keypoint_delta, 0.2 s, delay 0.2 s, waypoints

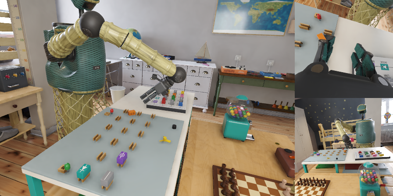R 13 344 961, -69 67 28, 37 0 93, 60. Base. Camera 441, 2 34 94, 100 -5 0

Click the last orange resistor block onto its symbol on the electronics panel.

R445522416495456609552454569 B500500500
